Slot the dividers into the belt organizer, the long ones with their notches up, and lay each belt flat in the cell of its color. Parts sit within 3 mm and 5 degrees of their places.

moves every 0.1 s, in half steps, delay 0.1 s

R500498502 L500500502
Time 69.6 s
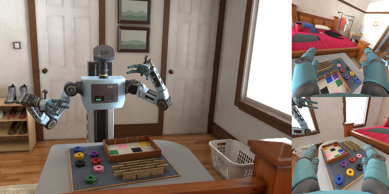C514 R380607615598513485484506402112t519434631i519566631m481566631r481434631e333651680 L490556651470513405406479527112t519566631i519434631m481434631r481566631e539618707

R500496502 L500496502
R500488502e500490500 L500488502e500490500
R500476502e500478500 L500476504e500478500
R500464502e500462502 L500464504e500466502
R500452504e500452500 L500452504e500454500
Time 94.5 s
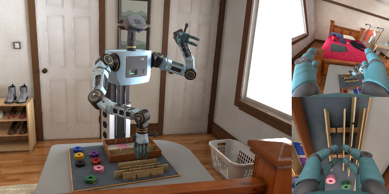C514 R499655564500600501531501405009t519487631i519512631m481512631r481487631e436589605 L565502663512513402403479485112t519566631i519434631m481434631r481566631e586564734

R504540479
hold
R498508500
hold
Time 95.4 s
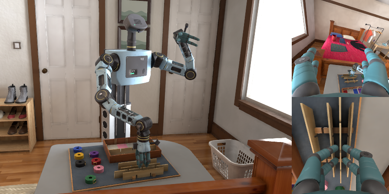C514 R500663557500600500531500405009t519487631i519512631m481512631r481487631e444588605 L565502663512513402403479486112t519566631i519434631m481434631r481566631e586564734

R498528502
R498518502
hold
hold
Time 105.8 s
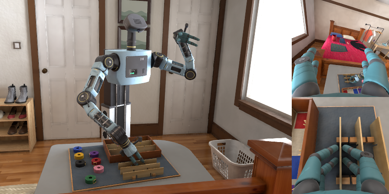C514 R496670576554582518532500405009t519488631i519513631m481513631r481488631e416594615 L565502663512513402403479485112t519566631i519434631m481434631r481566631e586564734

hold
hold
Rt500505500i500496500m500496500r500504500
hold
Rt500505500i500496500m500496500
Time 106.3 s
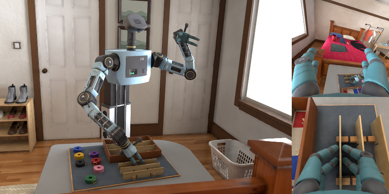C514 R496670576554582518531500405003t519491631i519510631m481510631r481490631e416594615 L565502663512513402403479485112t519566631i519434631m481434631r481566631e586564734

Rt500505500i500496500m500496500r500504500
R498482502t500499500i500501500m500498500r500504500
R498452502t500504498i500494497m500494497r500505498
R499418506500504500500t500512494i500481491m500483491r500516492
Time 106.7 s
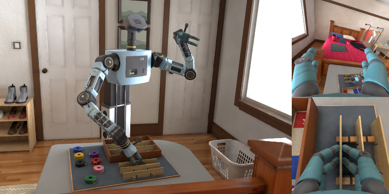C514 R496668576554583518531500405002t519492631i519510631m481509631r481492631e415594615 L565502663512513402403479486112t519566631i519434631m481434631r481566631e586564734

R500392516500512500500t500519489i500472483m500473483r500526483
R500400532500524500500t500520488i500471481m500471481r500528481
R502432546500536502500t500519489m500472482r500527482
R505468556502542502500
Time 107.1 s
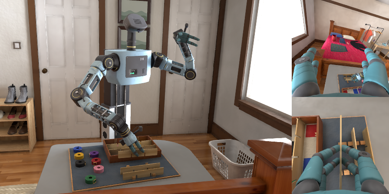C514 R496653578554583512523499403000t519494630i519508630m481507630r481493630e407589614 L564502663512513402403479486112t519566631i519434631m481434631r481566631e586564734

R505490560502546500500
R505500562502548500500
R505502562502548500500
R505502562502548500500
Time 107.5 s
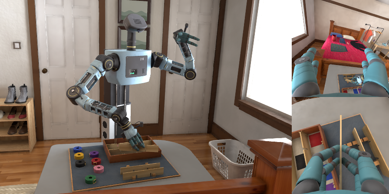C514 R497652589555584496493500400000t519494630i519508630m481507630r481493630e398589621 L565502663512513402403479486112t519566631i519434631m481434631r481566631e586564734

R505502562502548500500
R505502560502548502500
R505502560500550502500
R505504558500550502500
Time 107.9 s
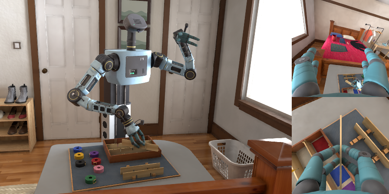C514 R498652599551584483466501406000t519494630i519508630m481507630r481493630e398595633 L564502663512513402403479486112t519566631i519434631m481434631r481566631e586564734

R505504558500550502500
R505504558500550502500
R505502558500550502500
R505502558500548502500e538528594
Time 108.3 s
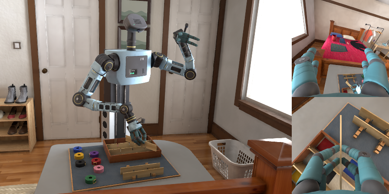C514 R499653608543585469440501420000t519494630i519508630m481507630r481493630e403603650 L565502663512513402403479485112t519566631i519434631m481434631r481566631e586564734

R505504558500548502500e541522590
R505504558500548502500e543516588
R507504558500548502500e547510589
R507504558500548502500e549506585
